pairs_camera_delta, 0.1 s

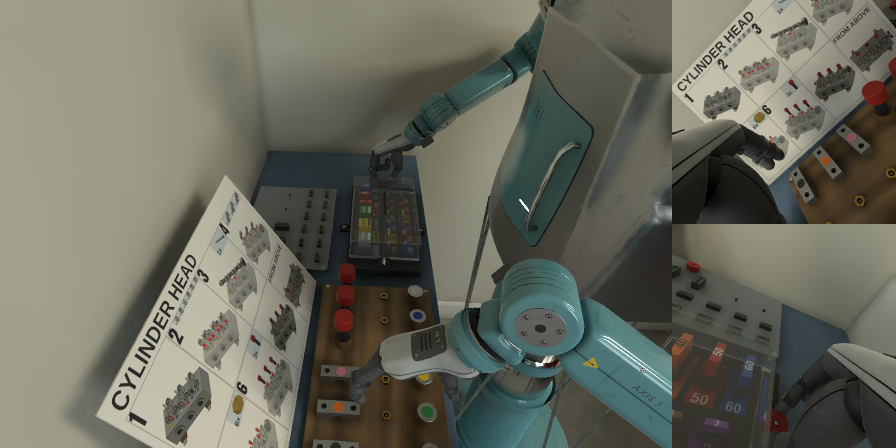R 122 -111 1084, -9 89 45, -91 -26 31, 9, tips 14 30 124, 15 63 125, 7 45 63. L 91 212 525, 3 77 64, 100 3 -8, 96, tips 15 12 123, 21 -106 124, 4 -106 125. Base. Camera 647, 0 -77 -64

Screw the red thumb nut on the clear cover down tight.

R: position x=+0 y=-1 z=-1 rotation rx=+0.1 ry=+0.1 rz=+0.2 grip=-9 thumb thumb_x=+7 thumb_y=+23 thumb_z=-8 index index_x=+4 index_y=-23 index_z=-9 middle middle_x=+0 middle_y=+0 middle_z=+0 | L: position x=+0 y=+0 z=+0
